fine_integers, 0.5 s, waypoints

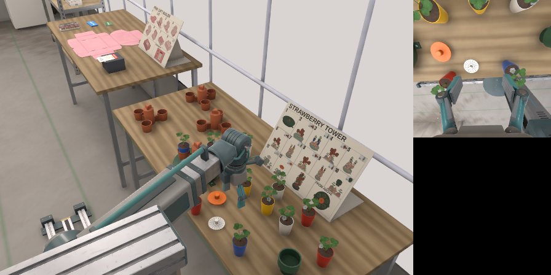R 194 -510 865, 0 0 -100, -100 3 0, 78. Base. Camera -490 -14 1729, 70 -40 -59, -51 -86 -2
19414,-51001,86489,-21923,22483,-57,7764,0,0,0

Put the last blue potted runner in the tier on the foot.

9694,-47347,83987,-23527,20861,44,7763,0,0,0
